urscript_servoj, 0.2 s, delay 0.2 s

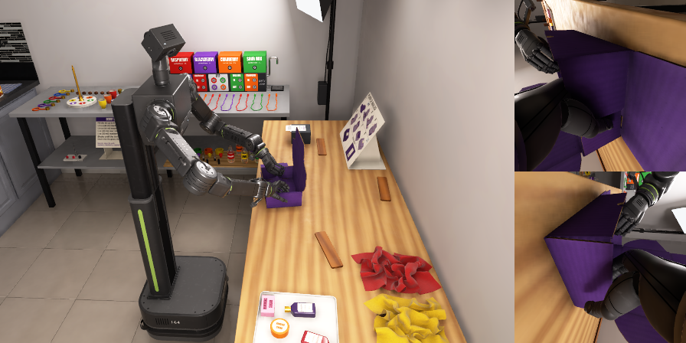R joints 58 46 -97 88 -31 4 38, 558 -119 56, 73 13 -68, -11 99 8, 30, tips 12 18 105, 17 60 105, 3 60 105, -10 61 102, -24 62 92. L joints 15 32 -40 98 33 -34 -69, 536 119 36, 77 13 -63, -7 99 12, 0, tips 15 -32 105, 17 -45 106, 4 -43 106, -10 -42 101, -23 -40 91. Torso joints 856. Base. Camera 567 -1558 1037, -7 86 -51, 100 7 -3
servoj([1.0158, 0.8032, -1.6875, 1.5413, -0.5498, 0.0612, 0.6657]) # right
rq_move(161) # right
set_thumb([0.012, 0.018, 0.105]) # right
set_index([0.017, 0.060, 0.105]) # right
set_middle([0.003, 0.060, 0.105]) # right
set_ring([-0.010, 0.061, 0.102]) # right
set_little([-0.024, 0.062, 0.092]) # right
servoj([0.2570, 0.5590, -0.6998, 1.7050, 0.5685, -0.5870, -1.1980]) # left
rq_move(255) # left
set_thumb([0.015, -0.032, 0.105]) # left
set_index([0.017, -0.045, 0.106]) # left
set_middle([0.004, -0.043, 0.106]) # left
set_ring([-0.010, -0.042, 0.101]) # left
set_little([-0.023, -0.040, 0.091]) # left
set_torso([0.856])
set_base([0.000, 0.000, 0.0000])

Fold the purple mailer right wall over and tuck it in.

servoj([1.1784, 0.8961, -1.8712, 1.8045, -0.4534, -0.1850, 0.7406]) # right
rq_move(102) # right
set_thumb([0.012, 0.008, 0.105]) # right
set_index([0.017, 0.070, 0.105]) # right
set_middle([0.003, 0.070, 0.105]) # right
set_ring([-0.010, 0.071, 0.102]) # right
set_little([-0.023, 0.072, 0.092]) # right
servoj([0.2376, 0.5638, -0.6647, 1.7205, 0.6341, -0.5523, -1.1490]) # left
rq_move(231) # left
set_thumb([0.015, -0.026, 0.105]) # left
set_index([0.018, -0.051, 0.105]) # left
set_middle([0.004, -0.051, 0.105]) # left
set_ring([-0.010, -0.048, 0.101]) # left
set_little([-0.024, -0.049, 0.092]) # left
set_base([0.000, 0.000, -0.0001])
